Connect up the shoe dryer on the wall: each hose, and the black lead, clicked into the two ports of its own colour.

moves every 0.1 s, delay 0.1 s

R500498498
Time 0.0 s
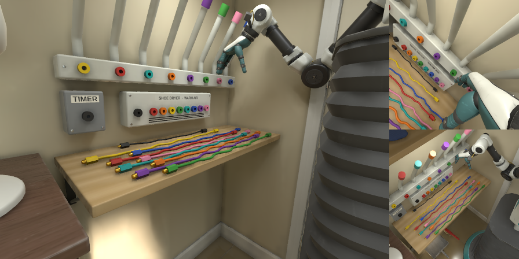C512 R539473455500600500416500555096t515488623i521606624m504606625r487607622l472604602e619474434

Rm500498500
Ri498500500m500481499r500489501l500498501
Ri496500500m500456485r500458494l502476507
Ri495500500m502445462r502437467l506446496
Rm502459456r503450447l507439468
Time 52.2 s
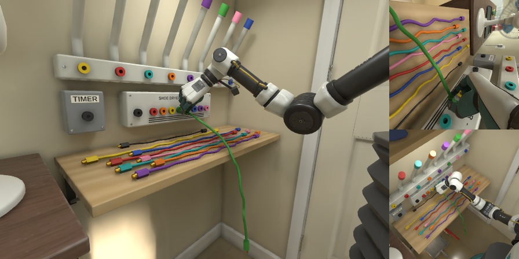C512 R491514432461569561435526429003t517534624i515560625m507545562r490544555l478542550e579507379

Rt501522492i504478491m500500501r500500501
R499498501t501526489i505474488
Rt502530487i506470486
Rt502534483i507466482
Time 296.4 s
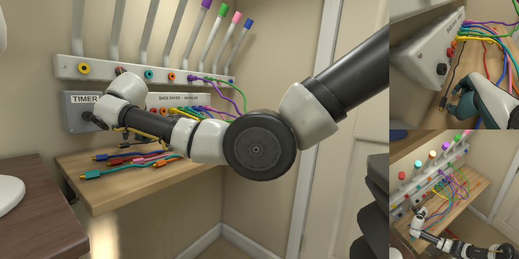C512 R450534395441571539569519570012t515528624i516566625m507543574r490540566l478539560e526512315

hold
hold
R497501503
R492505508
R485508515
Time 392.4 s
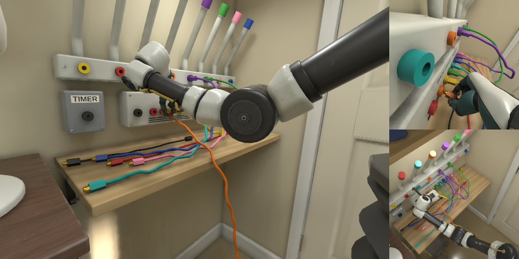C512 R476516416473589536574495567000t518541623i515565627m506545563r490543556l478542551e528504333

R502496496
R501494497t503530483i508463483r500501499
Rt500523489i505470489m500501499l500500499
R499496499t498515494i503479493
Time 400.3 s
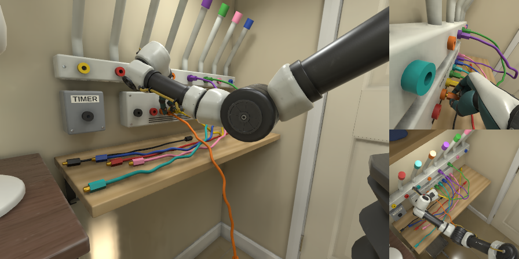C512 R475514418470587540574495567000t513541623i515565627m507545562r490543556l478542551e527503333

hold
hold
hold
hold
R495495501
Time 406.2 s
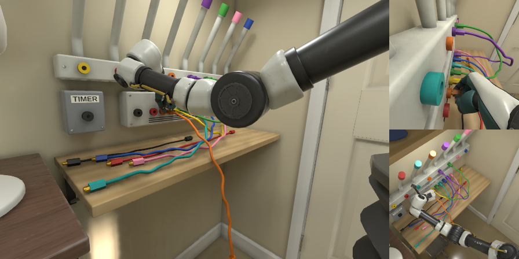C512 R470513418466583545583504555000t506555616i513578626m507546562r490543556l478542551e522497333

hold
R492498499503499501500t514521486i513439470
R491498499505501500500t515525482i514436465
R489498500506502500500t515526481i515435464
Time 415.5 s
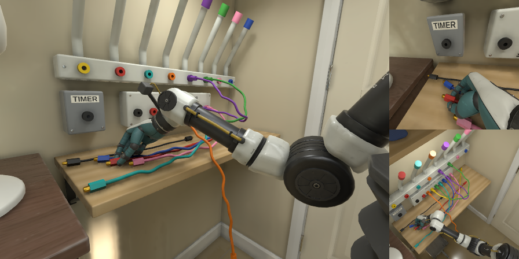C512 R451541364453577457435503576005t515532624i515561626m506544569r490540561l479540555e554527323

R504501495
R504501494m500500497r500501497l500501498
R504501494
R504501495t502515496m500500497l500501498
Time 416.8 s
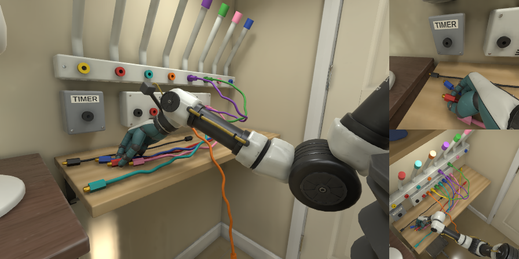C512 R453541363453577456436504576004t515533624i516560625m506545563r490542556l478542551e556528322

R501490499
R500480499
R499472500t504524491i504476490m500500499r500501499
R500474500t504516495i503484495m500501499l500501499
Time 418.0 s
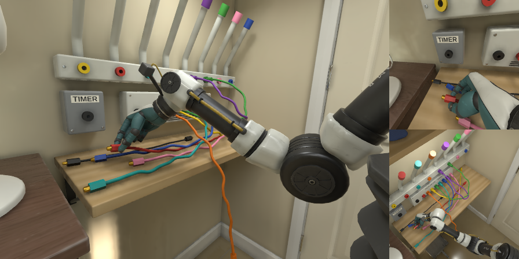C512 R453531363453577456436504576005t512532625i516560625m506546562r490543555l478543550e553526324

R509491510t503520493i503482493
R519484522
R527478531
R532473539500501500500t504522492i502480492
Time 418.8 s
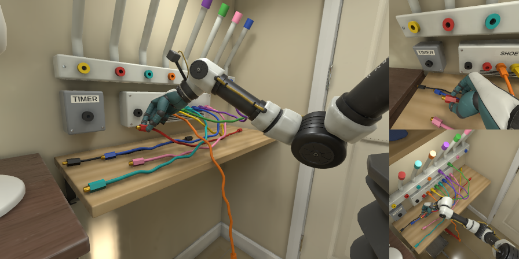C512 R468519383449577461444505583004t510533624i516559625m506545563r490543555l478543550e570517345

R510490511501522497500t505524491i504478491
R509491510500522497500t505527489i505475488l500499501
R508492510500522497500t505531487i505472486
R507493510500522496500t506534485i505469484
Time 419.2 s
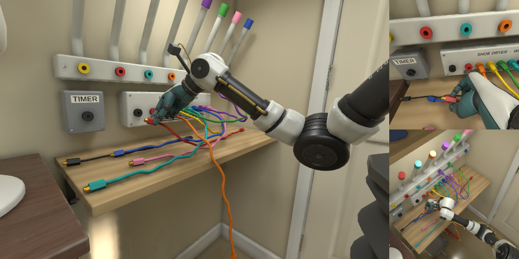C512 R472516388443579476469507595003t508533624i516558625m506545563r490543555l478542551e567520341

R506493509501522496500t509538482i506467482l501500500
R505494508501522496500t512539480i505468481
R504494508501522497500t515539480i505470482
R504495508500522497500t518539481i504472484
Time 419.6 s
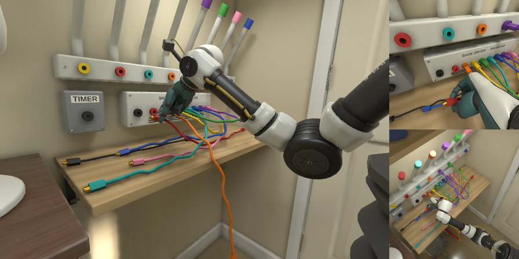C512 R473515392442581493498507600000t499536622i518552623m506545563r490543555l478542551e557521335

R503495509501522497500t521537482
R502495509501522496500t521536484i505472483
R502495509501522496500
R501495508501522496500
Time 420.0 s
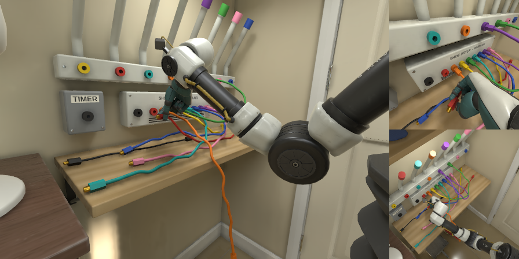C512 R475514396446584509526506596000t496552615i520534615m506545563r490543555l478542551e546520329

R500496508501521497500t522520492i502491494
R499497509501521497500t510512494i499501502
R499498509501519497500t506482511i494526517m500497512r500497511l501497509
R499498506500513498500i495524515
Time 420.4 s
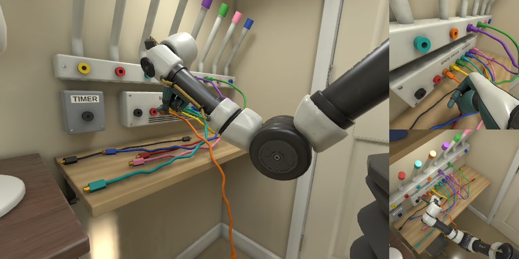C512 R475513401454586523551504586000t510557616i521531615m506546564r490542558l479541553e537516327

R500498501500506499500
Rt506492503i498510504r500500502
Rt507504498i500498499m500500498r500500498l500501498
Rt505497501i500504502l501500498
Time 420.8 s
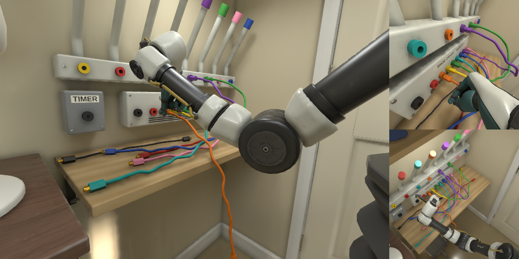C512 R475513401456586526556504583000t508551620i519539621m506543574r490540566l479539560e535515327

R500499497500499500500t506494502i500507504r500500498
R500500494500496501500t505486504i498517506m500500501r500500501l501500500
R501501491500493501500t505480504i498525505m500500502r500500502l500500502
R502502489500490502500t505479504i499526504m500500503
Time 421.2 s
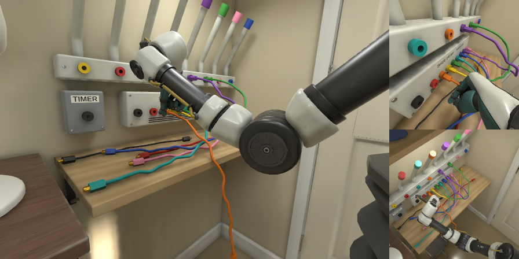C512 R474514400455586523552504585000t508543621i518546624m506544573r490540565l479539558e537516326

R502502488500488502500i499520502
R501503487500485503500i499508500
R500504487500483503500t501498500
R500504486500481503500
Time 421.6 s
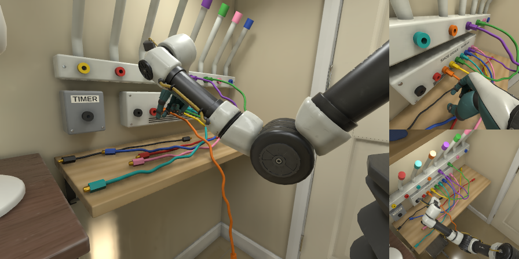C512 R474515396449585516539505592011t513528624i517566626m506544575r490540566l479539560e543520325

R500505486499480504500i499500500
R501504486499479504500
R501505487499479504500t501500500
R500504488500479504500i499500499
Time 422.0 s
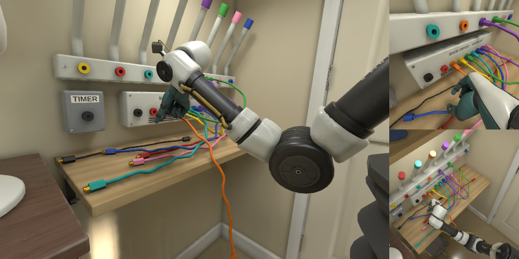C512 R474517391443582502514507599012t514528624i516566626m506544575r490540566l479539560e554524328

R499505488500479504500
R499505488500479504500i499500500
R499506489500479504500
R499506489499479504500
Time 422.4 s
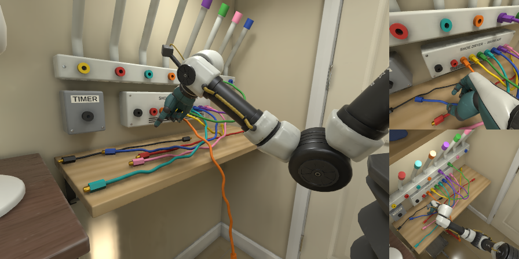C512 R473520385441579484483507598012t515528624i515566625m506544575r490540566l479539560e565524334

R498507489499479504500
R498507489499479504500
R497508490500480503500
R498509492500482503500
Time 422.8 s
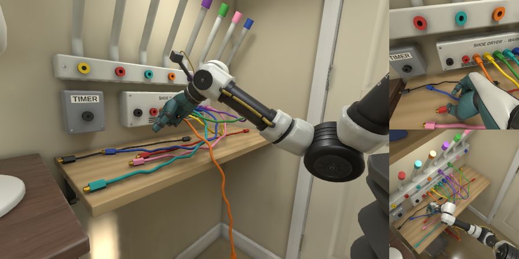C512 R473523382443576469460507591012t515528624i515566626m506544575r490540566l479539560e575522340

R497510493500483503500
R497511494500485503500
R497510496500486503500
R497510498500488502500
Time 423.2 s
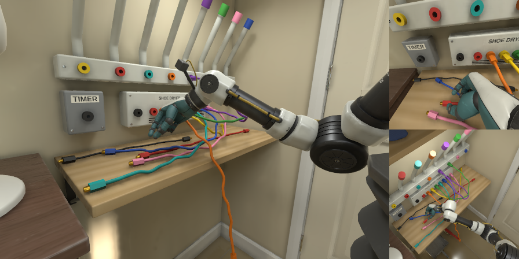C512 R471528379449574457440505580012t515528624i515566626m506544575r490540566l479539560e578519343

R498509499500490502500
R498507499499492501500
R499504500500495501500
R499501500
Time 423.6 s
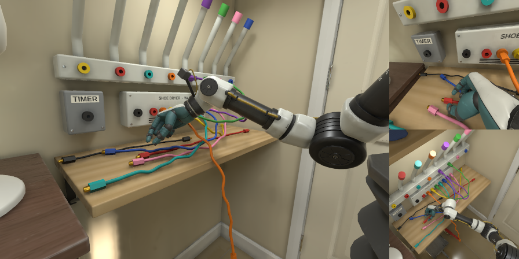C512 R470531379453573451431504572012t515528624i515566626m506544575r490540566l479539560e578518345

hold
R500499498500500500500
hold
R501498499
hold
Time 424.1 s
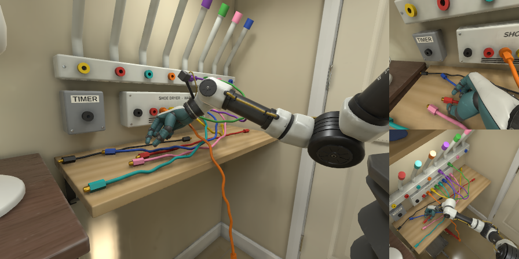C512 R470532379453573451431504572012t515528624i515566626m506544575r490540566l479539560e578518345

R500498499
R498500498500498500500
R496502498500495500500
R493506498500490500500
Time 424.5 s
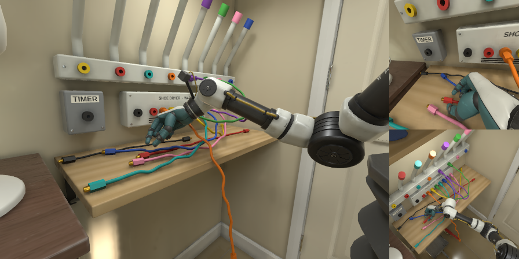C512 R470532379454573449429504570012t515528624i515566626m506544575r490540566l479539560e576518345

R490510497500487500500
R489514497500486500500
R491516497500488500500
R495516498
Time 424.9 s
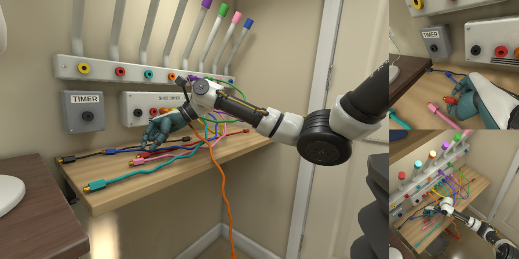C512 R467537378462573443419505559012t515528624i515566626m506544575r490540566l479539560e569517345

R498512498
hold
hold
R500500498500500500500
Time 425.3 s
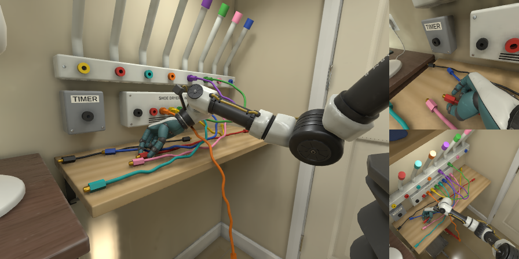C512 R466541378464573442417504556012t515528624i515566626m506544575r490540566l479539559e567517344

hold
hold
R500499498504500498500
R500498498507500496500
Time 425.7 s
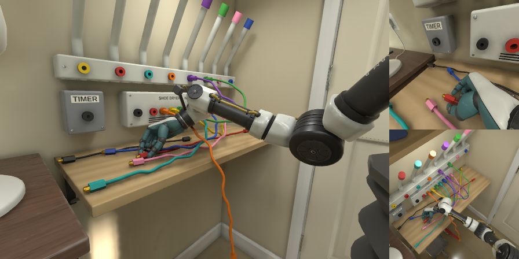C512 R466541378465574443417504556012t515528624i515566626m506544575r490540566l479539559e567517344

R500498497506500496500
R500499498
hold
hold
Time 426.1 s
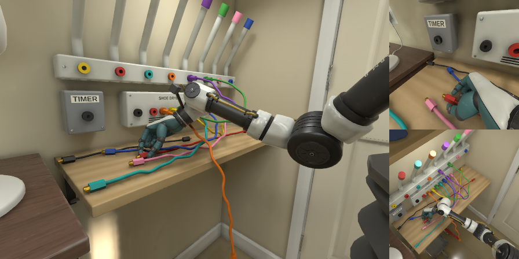C512 R465541378468578447417504556012t515528624i515565625m506544575r490540566l479539560e566518343

hold
Rt500504500i500495500
hold
Rt500504500i500494500
Rt501500500i500498499
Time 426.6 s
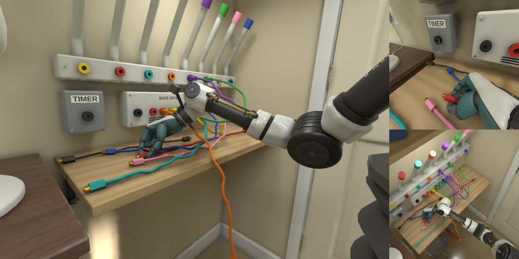C512 R465541378468578447417504556008t515530624i515563626m506544575r490540566l479539560e565518343

Rt501505499i501494498m500500499r500500499l500500499
Rt501510497i502489496m500500497r500500497l500500497
Rt501513496i502487496
Rm500500497r500500497l501500497
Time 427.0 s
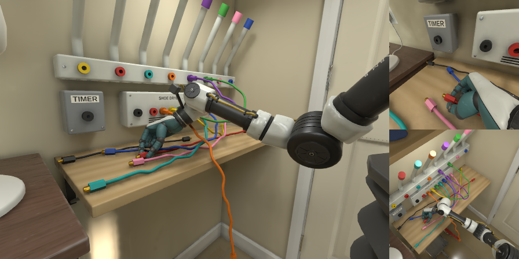C512 R465541378468578447417504556006t515531624i516561625m506544573r490540564l479539558e566518343

Rm500500497r500500497l501501497
R501499499m500500497
Rm500500497r500500497l500500498
Rm500500497r500500497l500500498
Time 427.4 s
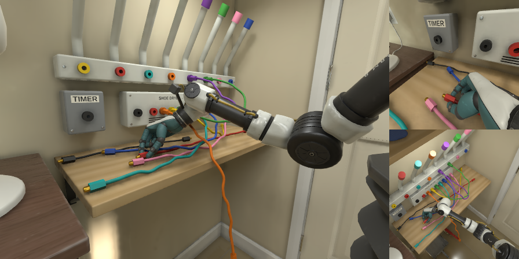C512 R466541378468578447417504556006t515531624i516560625m507544568r490540560l479540554e566518343

R502499498
R503499497m500500497r500501498l500501498
R504499497
R504499497m500500497
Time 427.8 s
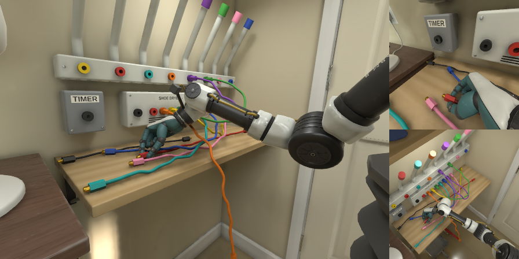C512 R466541377468578447417504556006t515531624i516561625m507544565r490541558l479540552e567518343

R505499497r499501499l500501499
R505499496
Rm500501499l500501499
R503499497r500501499
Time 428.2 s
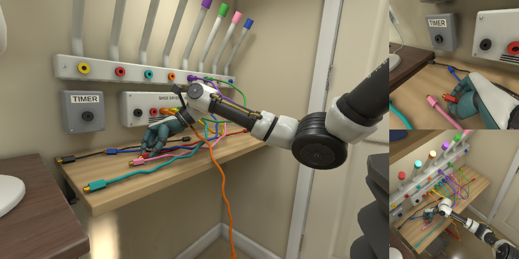C512 R468541376468578447417504556006t515532624i516561625m507545563r490542557l478542551e568518343

hold
hold
hold
Rt502515496i503485495r500501500
Rt503524491i504476490m500500501l500500501
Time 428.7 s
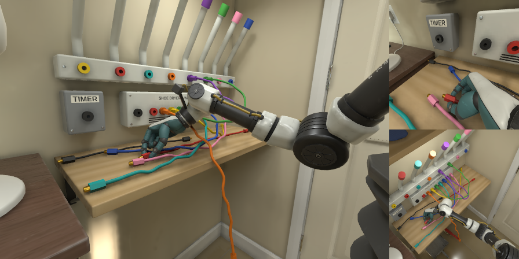C512 R468541376468578447417504556006t515532624i516560625m507545563r490542556l478542551e569519343

R500499499t504529488i505471486
R500498499m499500500
R500494499t504529488i502472486m500500499
R500489500l501500499
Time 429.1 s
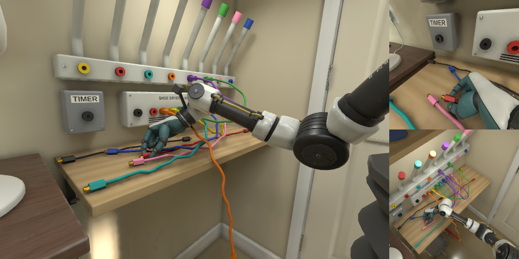C512 R468541376468578447417504556005t514532624i517558625m506545564r490543556l478542551e569519343

R499479500t505527489i504475488
R498472500t505520494i503483494m500500499r500500499l500500499
R499473499t504515496i502488496
R500480499
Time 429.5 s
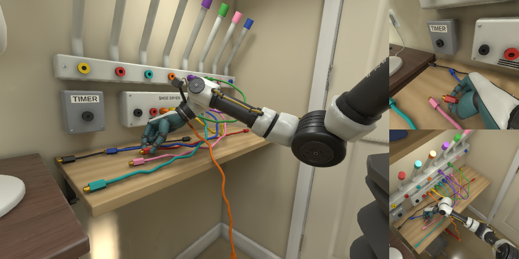C512 R467534377468578447417504556005t512531624i517558625m507545562r490543556l478542551e568517345

R500488499t504517495i501486495
Rt504520493i502483493m500500501
Rt505523492i503480492
Rt505526490i504477490
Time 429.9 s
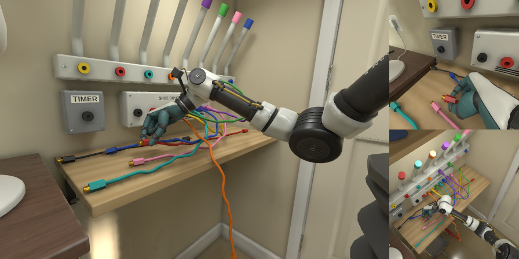C512 R467531377468578447417504556005t512531624i516558625m507545562r490543555l478542550e568516346

Rt506529489i505474488
R501496501t507535484i506469483
R502492504501501500500t507536483i506468482
R504487507501504499500t508537483
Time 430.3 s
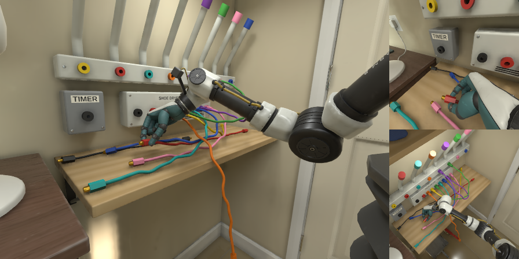C512 R467531377468578447417504556004t511532624i517557625m507545563r490543555l478542550e568515346

R505485509501509499500i506468482
R506485509501514499500
R506485509501517499500
R506485508501519499500
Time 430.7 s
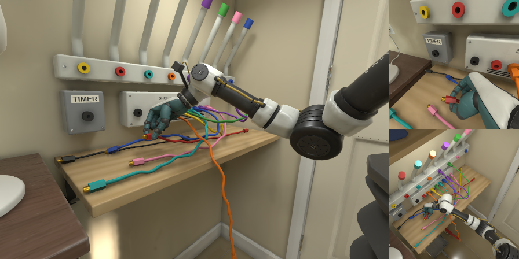C512 R469526381462579452425505566003t508532624i517556625m507545563r490543555l478542550e571515347

R505485508501521498500
R505487508501522498500t513537483i505470483
R505487508501522498500
R506488507501521498500
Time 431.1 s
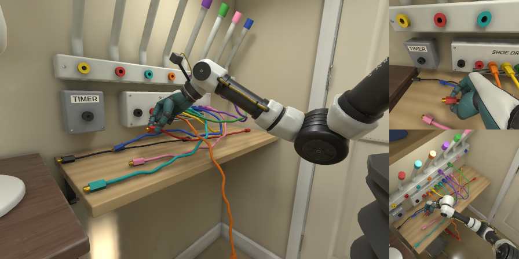C512 R470521385453580464446505584003t507532624i517555624m507545563r490543555l478542550e570518344

R505488507501521498500t515537482i505470483
R504488507502522498500
R504488507502522497500
R504489506502521497500
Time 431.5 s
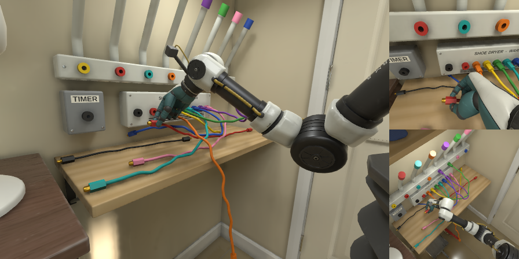C512 R472517389446582481474505596003t508532623i517556624m507545563r490543555l478542550e563521338

R504490507502521497500
R504492507502522497500t515537483
R504492507502522497500
R504492507503522497500t516537482
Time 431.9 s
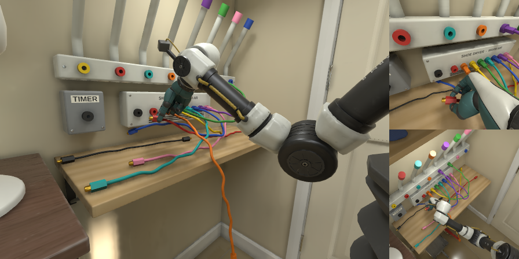C512 R473515392446584495498504600003t508532624i517556624m507545563r490543555l478542550e553521332

R503492508504521498500
R502493509504521498500
R502495509503522498500
R501495509503522497500
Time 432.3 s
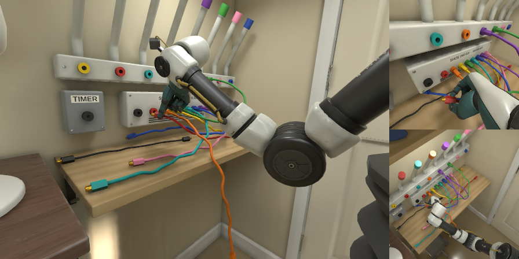C512 R474513396449585513525500597004t510532624i517556625m507545563r490543555l478542550e544520327

R500496510503521497500
R500496510504520498500
R499497510503518498500
R498498509503517499500
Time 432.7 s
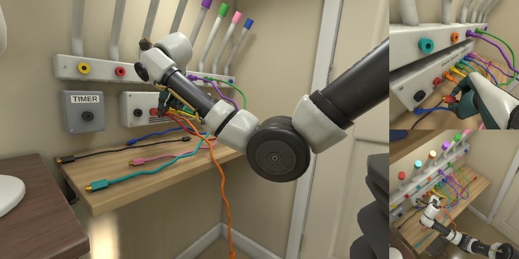C512 R475512401458586529550495587004t512531624i517556625m507545563r490543555l478542550e536516325

R497499510502516498500
R496500509502514499500
R495500509501513499500
R495500507501511499500
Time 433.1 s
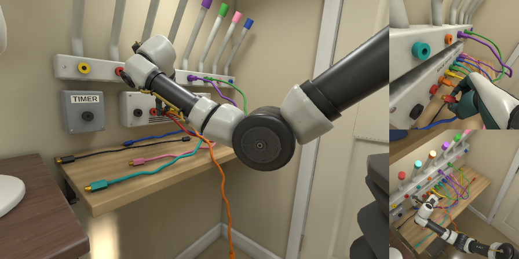C512 R473513406466586540567492574004t513531624i517556625m507545563r490543555l478542550e530511325

R495500505501508499500
R496499503501505499500
hold
R500498500500501500500
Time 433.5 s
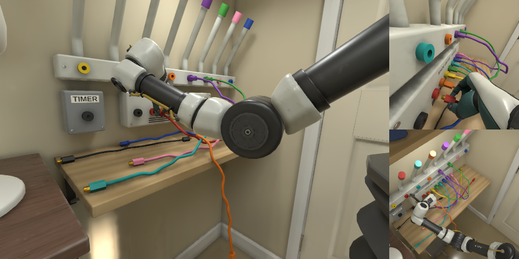C512 R472514408471585543573491568004t513531624i517556625m507545563r490543555l478542550e526507326

hold
hold
hold
R501498500499502500500
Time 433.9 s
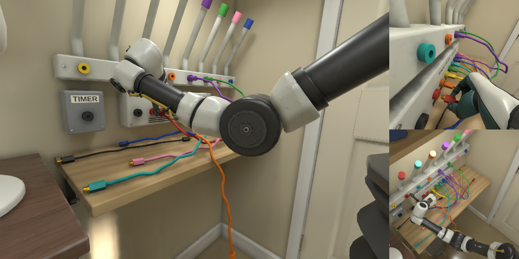C512 R472514408471585543573491568004t513531624i517556625m507545563r490543555l478542550e526507326

R500498501499503499500
R498498504499504499500
R495499506499503499500
R494498506499502499500
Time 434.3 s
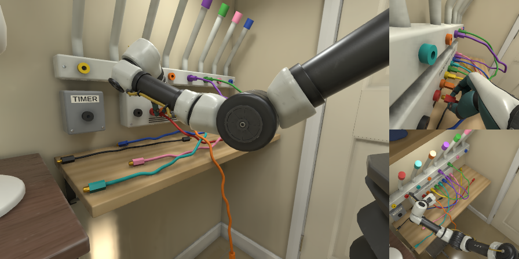C512 R471514410473586543576491565004t513531624i517556625m507545563r490543555l478542550e524504327

R495498504
hold
R499497501
hold
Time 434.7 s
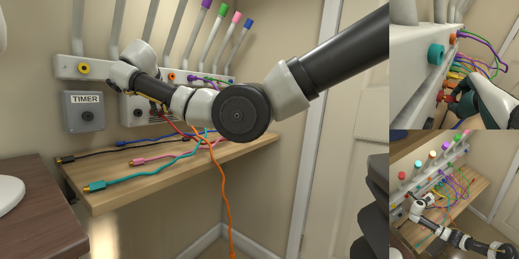C512 R470514411474587542576491564004t513532624i517556625m507545563r490543555l478542550e523502328

hold
R500497500
hold
hold
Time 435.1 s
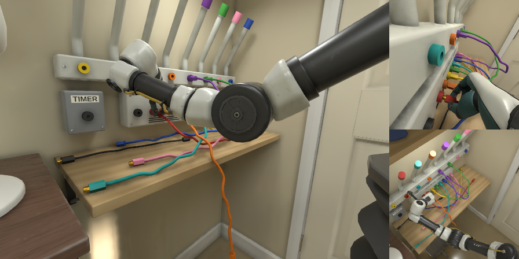C512 R470514411474587542576491564004t513532624i517556625m507545563r490543555l478542550e523502328

hold
hold
hold
hold
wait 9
